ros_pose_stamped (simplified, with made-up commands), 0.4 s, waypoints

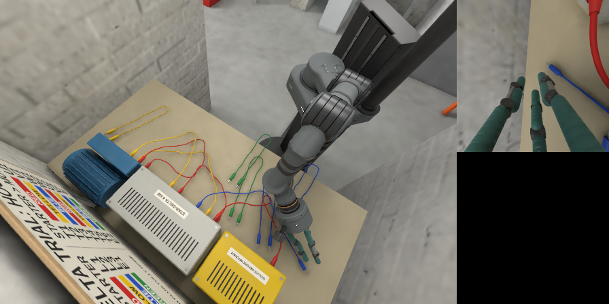R 299 597 75, -27 77 -58, 91 1 -41, 30. Base. Camera 586 518 831, -13 -43 -90, -97 25 3
pose: {position: {x: 0.2987, y: 0.5966, z: 0.0754}, orientation: {x: -0.686, y: -0.563, z: -0.159, w: 0.432}}
gripper: {position: 0.0299}
base: {forward: 0.0000, left: 0.0000, turn_left: 0.000}

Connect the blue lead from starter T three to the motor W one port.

pose: {position: {x: 0.3207, y: 0.6130, z: 0.0290}, orientation: {x: -0.701, y: -0.546, z: -0.173, w: 0.426}}
